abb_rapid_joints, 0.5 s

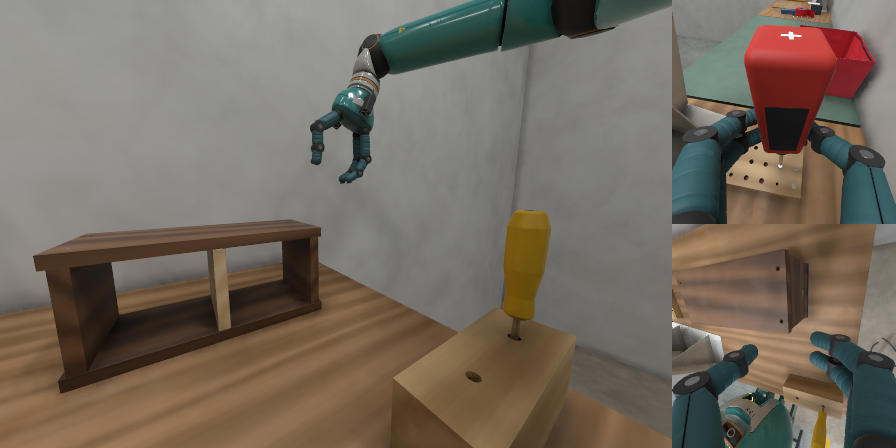R joints 134 87 -102 86 -47 81 -66, 531 -290 260, 2 41 -91, -2 -91 -42, 54, tips 0 -36 145, 12 35 147, -12 35 147. L joints 128 54 -129 68 -101 100 41, 594 478 186, -13 87 -47, 99 16 1, 35, tips 0 26 145, 12 -26 146, -12 -26 146. Torso joints 405. Base. Camera 175 -52 213, 82 -56 -14, -56 -83 0
T_ROB_R: MoveAbsJ [134.1,87.0,-102.3,86.4,-46.7,80.6,-65.6], vmax, fine, tool0;
T_ROB_R: g_MoveTo 53.9;
T_ROB_R: Set_thumb [0.0,-36.1,145.2];
T_ROB_R: Set_index [11.5,35.0,146.5];
T_ROB_R: Set_middle [-11.5,34.8,146.6];
T_ROB_L: MoveAbsJ [127.7,54.0,-128.5,67.6,-100.7,99.9,40.8], vmax, fine, tool0;
T_ROB_L: g_MoveTo 35.2;
T_ROB_L: Set_thumb [0.0,26.0,144.7];
T_ROB_L: Set_index [11.5,-26.3,145.9];
T_ROB_L: Set_middle [-11.5,-26.2,145.9];
Set_torso [404.8];
Set_base [0.0,0.0,0.0];

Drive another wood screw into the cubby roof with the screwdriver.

T_ROB_R: g_MoveTo 54.1;
T_ROB_R: Set_thumb [0.0,-36.4,145.2];
T_ROB_R: Set_index [11.5,35.6,146.7];
T_ROB_R: Set_middle [-11.5,35.2,146.7];
T_ROB_L: MoveAbsJ [127.0,53.7,-128.5,67.4,-100.8,99.5,41.3], vmax, fine, tool0;
T_ROB_L: g_MoveTo 20.2;
T_ROB_L: Set_thumb [0.0,-9.0,127.7];
T_ROB_L: Set_index [11.5,2.3,135.4];
T_ROB_L: Set_middle [-11.5,3.0,134.6];
Set_base [-0.1,0.0,0.0];
